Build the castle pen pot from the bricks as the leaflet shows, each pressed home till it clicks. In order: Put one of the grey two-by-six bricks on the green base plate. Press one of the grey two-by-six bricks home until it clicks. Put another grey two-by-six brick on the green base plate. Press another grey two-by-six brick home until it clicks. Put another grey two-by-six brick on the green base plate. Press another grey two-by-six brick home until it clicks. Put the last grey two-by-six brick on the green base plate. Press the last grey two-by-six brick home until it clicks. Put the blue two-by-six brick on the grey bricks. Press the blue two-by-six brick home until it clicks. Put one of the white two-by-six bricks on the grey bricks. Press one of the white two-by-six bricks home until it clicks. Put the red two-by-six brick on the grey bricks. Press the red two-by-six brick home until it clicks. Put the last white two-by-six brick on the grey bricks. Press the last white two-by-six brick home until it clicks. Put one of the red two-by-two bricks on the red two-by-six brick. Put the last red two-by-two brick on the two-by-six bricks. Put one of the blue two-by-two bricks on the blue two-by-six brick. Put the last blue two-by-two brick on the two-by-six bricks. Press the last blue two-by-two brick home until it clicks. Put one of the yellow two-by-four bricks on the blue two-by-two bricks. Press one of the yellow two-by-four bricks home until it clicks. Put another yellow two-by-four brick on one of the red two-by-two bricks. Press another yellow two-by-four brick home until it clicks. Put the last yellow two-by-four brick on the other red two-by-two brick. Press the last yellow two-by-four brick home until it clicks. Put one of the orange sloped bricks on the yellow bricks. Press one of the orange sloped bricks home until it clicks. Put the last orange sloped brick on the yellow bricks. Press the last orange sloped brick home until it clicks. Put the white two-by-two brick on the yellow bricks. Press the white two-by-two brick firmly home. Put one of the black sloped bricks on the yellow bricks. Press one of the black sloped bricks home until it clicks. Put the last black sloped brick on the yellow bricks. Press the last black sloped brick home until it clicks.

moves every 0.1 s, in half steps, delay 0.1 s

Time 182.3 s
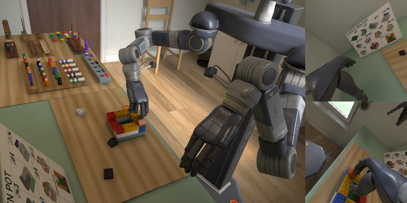C533 R502654456497600506546507412036t515520624i523570625m507572625r490540566l478539560e501607550 L541610357500600500575500566096t515512623i521394624m504394625r487393622l472396602e602623371

R490472530502484501500i501514501
R486472547498468501500i500501499m500501499e508486514
R482486569498450499500i499494498m500495498e511490518
R475502586497434497500i499493499e510500512
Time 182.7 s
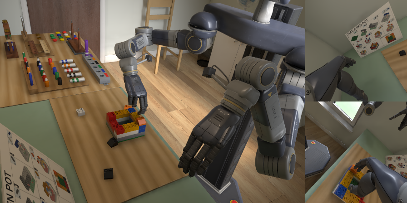C533 R498649464496600505561507421049t515517624i524583626m507581626r490540566l478539560e503604553 L540609357500600500575500566096t515512623i521394624m504394625r487393622l472396602e602623371

R468520594496426495500e505504505
R468534594498426492500i500498500e499504498
R474550584500434494500m500499500e496502495
R482560568501448496500e492490494
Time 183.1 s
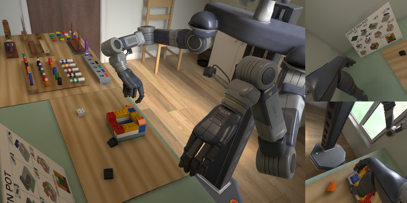C533 R491654484499600500593501464045t515517624i523577625m507578625r490540566l478539560e504605554 L540610357500600500575500566096t515512623i521394624m504394625r487393622l472396602e602623371

R489560543501466498500e489488491
R495552520502482499500
R500530506
hold
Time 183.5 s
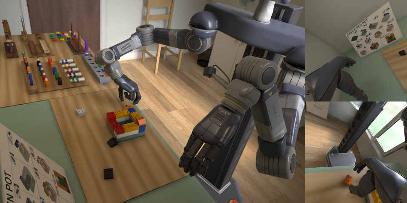C533 R489667492501600501599499485045t515517624i524577625m507577625r490540566l478539560e503605553 L540610357500600500575500566096t515512623i521394624m504394625r487393622l472396602e602623371

hold
hold
R502508499498500501500
R504520499
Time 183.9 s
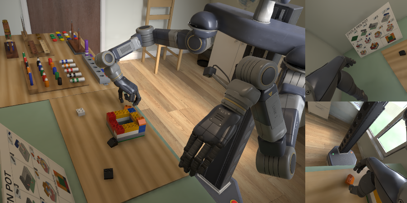C533 R489668492500600500599500485045t515517624i524577625m507577625r490540566l478539560e504606553 L540610357500600500575500566096t515512623i521394624m504394625r487393622l472396602e602623371

R504528501
R502530501t500503500i500496500m500496500
R502524499t500504500i500495500m500495500
R502514499t500508500i500492500m500492500
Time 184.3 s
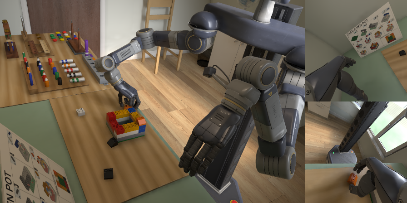C533 R489674492501600500599499485039t515519624i524574625m507574625r490540566l478539560e504609552 L540610357500600500575500566096t515512623i521394624m504394625r487393622l472396602e602623371

Rt500502500i500499500m500499500
R502502501t501513498i499494499m500494498r500500498l501500498
R502500499t500503500i500495500m500495500r500500499l501500500
R502492499t500499500i500496500m500496500r500500501
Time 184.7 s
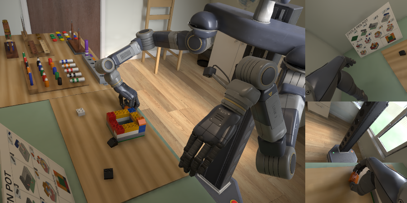C533 R489675492500600500599500485028t515526624i523569625m507569625r490540565l479539559e504610552 L540610357500600500575500566096t515512623i521394624m504394625r487393622l472396602e602623371

R502462499501502502500t500509498i500496499m499496499r500501500l500501500e498478507
R504436499501508502500t502525492i499491497m499492496r500500497l500500498e499468513
R504436493500526500500t504535486i498487495m499487494e507476519
R506448486499546498500t504532488i498485495r500500497l501500497e518490526
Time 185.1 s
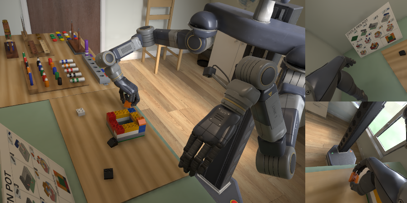C533 R489664491500600500597500476026t515527623i523568625m506568625r490540563l479539558e505605555 L540610357500600500575500566096t515512623i521394624m504394625r487393622l472396602e602623371

R507458481500564500500t503531488i498483495m500484494r500500497e528496534
R508466477500574500500r500500497l501501498e538502539
R507470475498578501500r500500497l500500498e545504541
R507474475498580501500e549506540
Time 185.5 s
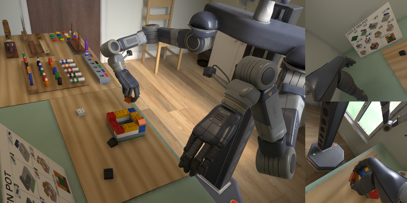C533 R491656486500600500571500430026t515527623i523568625m507568625r490540560l479540555e513605564 L540610357500600500575500566096t515512623i521394624m504394625r487393622l472396602e602623371

R508478477500580500500t503530489i498484495m499485494r500501497l500500498e551504540
R507482475500580500500t503529490i499485496l500501498e548498536
R509484474498580501500t503528490m499486495l500501498e545488533
R510484476498580501500t503527490i498486496r499501498e537478527
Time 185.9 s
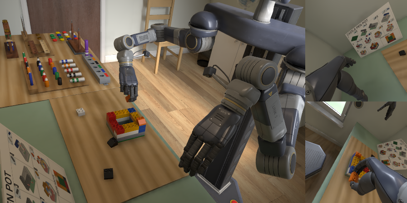C533 R492652481499600500518500402026t515527624i524568625m507568625r490541557l479540552e523604572 L540610357500600500575500566096t515512623i521394624m504394625r487393622l472396602e602623371

R508486477500578500500t503526491i498487496m499487495l500501499e522472521
R508490477499576498500t503524492i498488496m499488495r500501499l500501499
R510492476498574499500i499488497r500502499e498510494
R508492477498572501500t502523493m499488496e492564479
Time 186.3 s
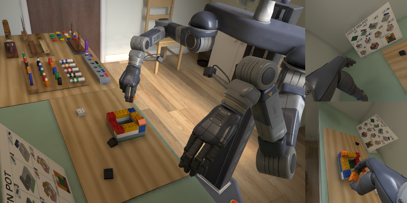C533 R494650476500600500461500408026t516527624i523568625m506568625r490542556l478541551e526600574 L540610357500600500575500566096t515512623i521394624m504394625r487393622l472396602e602623371

R506494477500574500500e471572463
R504496478500578500500t502524492
R503502481498570501500
R504508484500554500500
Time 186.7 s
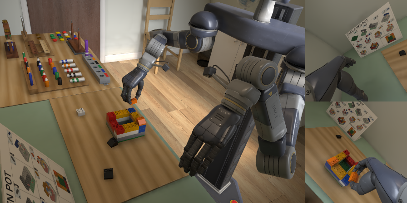C533 R494650471500600499419500441026t516527624i524568625m506568625r490543556l478542551e518614564 L540610357500600500575500566096t515512623i521394624m504394625r487393622l472396602e602623371

R504508491501534502500
R503504497501514502500
hold
hold
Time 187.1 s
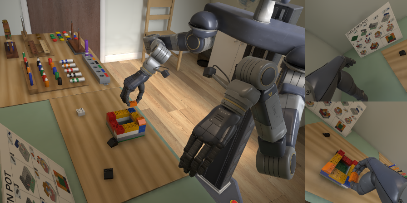C533 R495651469500600499411499455026t516527624i524568625m506568625r490543556l478542551e514617559 L540610357500600500575500566096t515512623i521394624m504394625r487393622l472396602e602623371

hold
hold
R502514501502496499500
R503530503502492499500
R503532503
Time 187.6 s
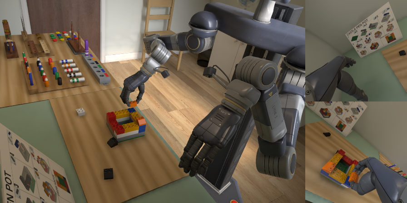C533 R495653469500600501412500453026t516527624i524568625m506568625r490543556l478542551e515617560 L540610357500600500575500566096t515512623i521394624m504394625r487393622l472396602e602623371

R504526501e508506506
R501514498t502525491i498487496m500488495
hold
R498500501
